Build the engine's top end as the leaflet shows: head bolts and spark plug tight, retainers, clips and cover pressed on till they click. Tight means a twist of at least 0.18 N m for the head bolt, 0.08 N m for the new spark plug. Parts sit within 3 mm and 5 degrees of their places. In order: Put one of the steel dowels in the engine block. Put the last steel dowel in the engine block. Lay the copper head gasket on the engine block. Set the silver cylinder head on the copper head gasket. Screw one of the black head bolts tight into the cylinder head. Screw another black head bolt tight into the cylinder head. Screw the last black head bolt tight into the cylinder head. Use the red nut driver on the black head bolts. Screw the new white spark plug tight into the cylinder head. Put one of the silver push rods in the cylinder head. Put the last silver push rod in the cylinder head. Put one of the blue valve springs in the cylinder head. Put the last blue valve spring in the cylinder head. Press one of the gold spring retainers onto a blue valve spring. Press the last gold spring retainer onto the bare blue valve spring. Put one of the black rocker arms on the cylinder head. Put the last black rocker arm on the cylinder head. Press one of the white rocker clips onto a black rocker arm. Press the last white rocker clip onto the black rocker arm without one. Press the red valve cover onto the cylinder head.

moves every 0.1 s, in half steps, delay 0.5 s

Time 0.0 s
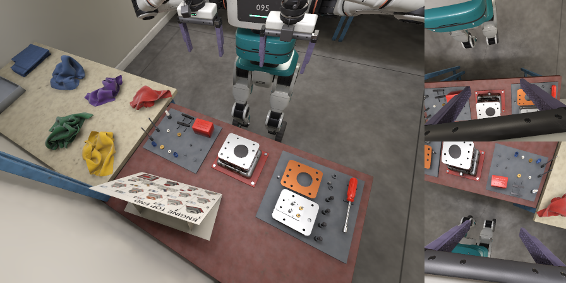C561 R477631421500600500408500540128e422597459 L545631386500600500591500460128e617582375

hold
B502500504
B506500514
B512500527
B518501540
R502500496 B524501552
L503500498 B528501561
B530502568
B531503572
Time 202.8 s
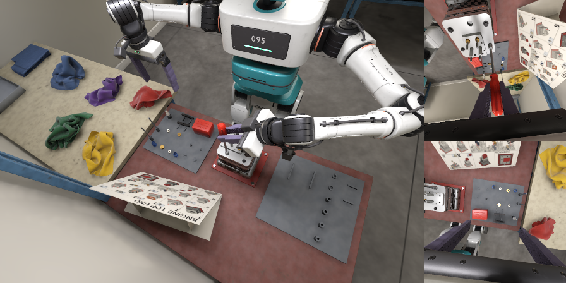C561 R435631384500600500413500549128e410595448 L490641330433564538450500413023e607614317

L500500500
L500500500500506500500
L500500500500516500500e479494496
L500500500498526501500
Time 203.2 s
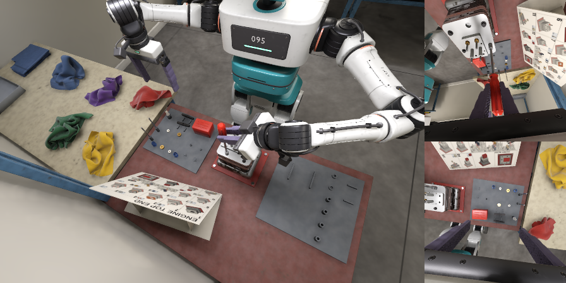C561 R435631384500600500413500549128e410594448 L490641330437564544443500418023e604615316

L500500500498522501500
hold
hold
L500498500497476500500
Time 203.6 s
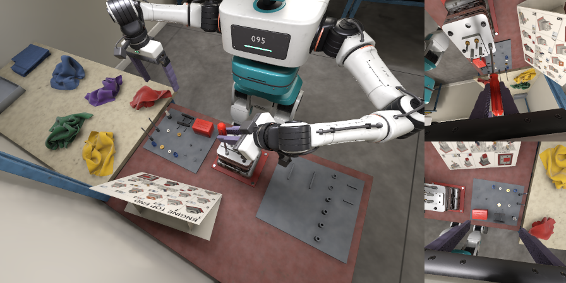C561 R435631384500600500413500549128e410595448 L490641330439564547439500421023e602615316

L499494498499454498500
L502486499498466501500
L500478500501488502500
L497478500
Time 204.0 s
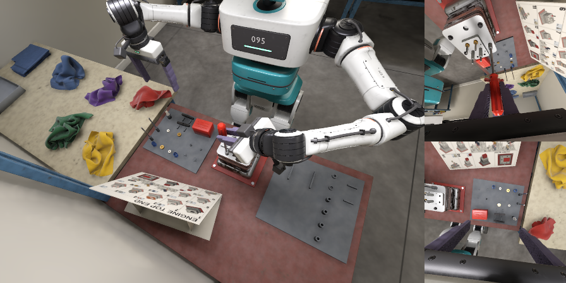C561 R435631384500600500413500549128e410595448 L490641330443564552433500426024e599615316

L502490499500498500500
L515494494500488500500
L529498485500476500500
L542502476500464500500
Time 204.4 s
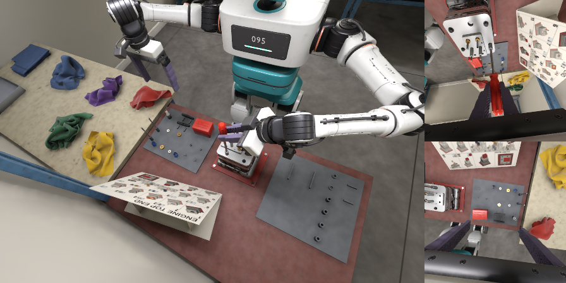C561 R435631384500600500413500549128e410595448 L490639330433564537451499413023e607613317

L548502471500456500500e579482531
L548500474500454500500
L543498477502458499500
L534502482502472499500
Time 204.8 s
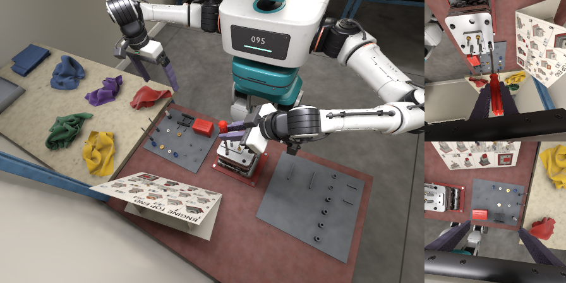C561 R435631384500600500413500549128e410595448 L493637328430564530460500408023e613612319

L522504489500486500500
L511504494500494500500
hold
hold
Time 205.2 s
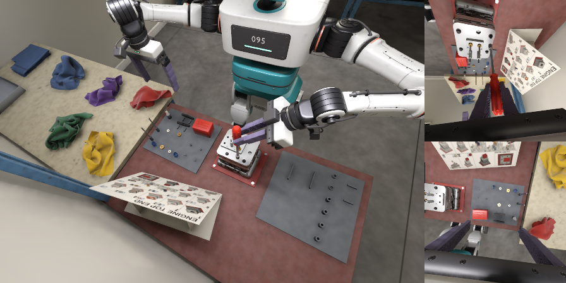C561 R435631384500600500413500549128e410595448 L503638322424564505493500400023e628608325

hold
L503504500
L503508500
L503510500
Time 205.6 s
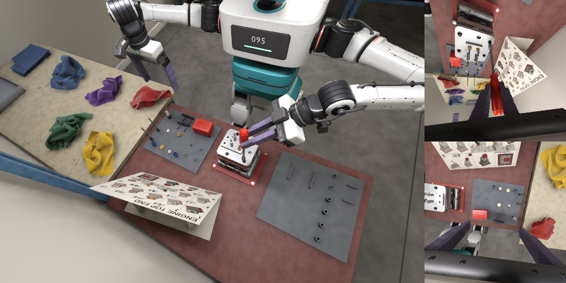C561 R435631384500600500413500549128e410595448 L506638321423564500499500400023e631609327

L501510502
L500508500
L500508500502502499500
L500510500502514499500
L500510500500526497500
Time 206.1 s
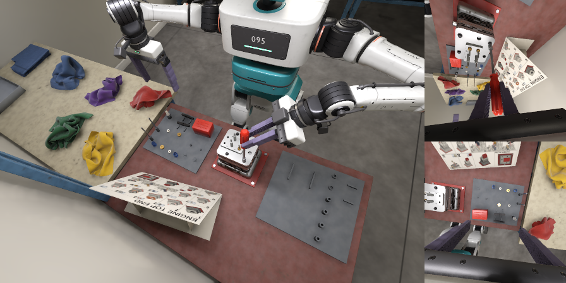C561 R435631384500600500413500549128e410595448 L507640321423564500499500400023e632609327

L500510500500532497500
L500508500499534498500
L501508502499534498500
L501508502499534498500e471504485
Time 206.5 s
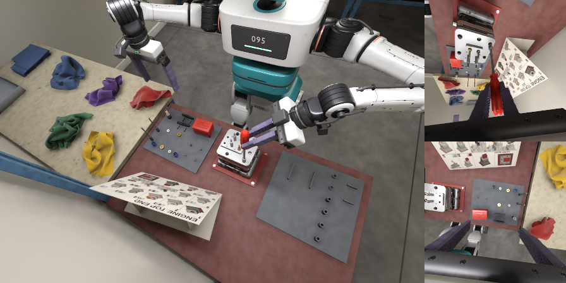C561 R435631384500600500413500549128e410595448 L507640321423564504495500400023e632610327

L500500500500534500500e464500482
L500500500500534500500
L501500502500534500500
L501500502500532500500
